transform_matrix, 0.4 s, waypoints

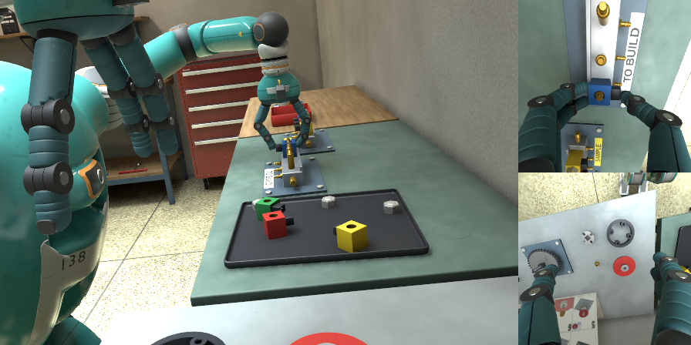R 408 -327 238, 0 0 -100, 0 100 0, 126, tips 0 -75 146, 12 74 147, -12 74 147. L 425 367 71, 1 -1 -100, -99 -15 -1, 41, tips 0 29 145, 12 -29 147, -12 -29 147. Base. Camera 574 -616 317, -20 93 -30, 98 17 -13
right matrix: -1.000 0.000 0.001 0.408 0.000 1.000 0.000 -0.327 -0.001 0.000 -1.000 0.238; gripper: 0.126; thumb: 0.000 -0.075 0.146; index: 0.012 0.074 0.147; middle: -0.012 0.074 0.147
left matrix: 0.154 -0.988 0.012 0.425 -0.988 -0.155 -0.006 0.367 0.008 -0.011 -1.000 0.071; gripper: 0.041; thumb: 0.000 0.029 0.145; index: 0.012 -0.029 0.147; middle: -0.012 -0.029 0.147
base: 0.000 0.000 0.000

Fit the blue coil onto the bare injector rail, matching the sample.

right matrix: -1.000 0.000 0.001 0.408 0.000 1.000 0.000 -0.328 -0.001 0.000 -1.000 0.238
left matrix: 0.238 -0.971 0.012 0.426 -0.971 -0.239 -0.007 0.357 0.010 -0.010 -1.000 0.107; gripper: 0.054; thumb: 0.000 0.036 0.145; index: 0.012 -0.036 0.147; middle: -0.012 -0.036 0.147
